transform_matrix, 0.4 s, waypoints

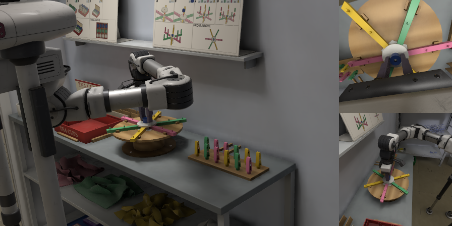R 660 90 116, 1 0 -100, 1 100 0, 28. Base. Camera -351 -1126 642, 65 70 -31, 71 -70 -7
matrix: -1.000 0.010 0.011 0.660 0.010 1.000 -0.001 0.090 -0.011 -0.001 -1.000 0.116; gripper: 0.028
base: 0.000 0.000 0.000

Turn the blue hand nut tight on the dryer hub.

matrix: -0.531 0.847 0.006 0.661 0.847 0.531 0.006 0.089 0.002 0.008 -1.000 0.108; gripper: 0.000
